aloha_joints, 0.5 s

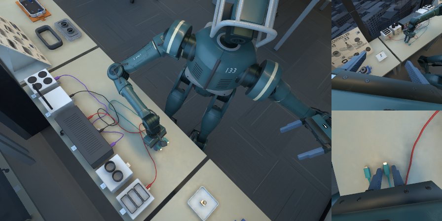R joints 54 38 -72 107 -114 74 -11, 425 -77 17, 8 31 -95, 96 -26 0, 28. L joints -11 69 69 122 -59 95 -37, 306 359 403, 57 -60 -56, -82 -45 -35, 110. Torso joints 331. Base. Camera 760 -4 1038, -46 -11 -88, -45 88 12
[-0.186, 1.199, 1.197, 2.125, -1.025, 1.654, -0.647, 1.00, 0.943, 0.657, -1.260, 1.866, -1.997, 1.297, -0.192, 0.25, 0.331, 0.000, 0.000, 0.000]

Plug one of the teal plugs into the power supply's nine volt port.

[-0.186, 1.199, 1.196, 2.125, -1.025, 1.654, -0.648, 1.00, 0.938, 0.654, -1.264, 1.862, -2.006, 1.291, -0.191, 0.00, 0.331, 0.000, 0.000, 0.000]
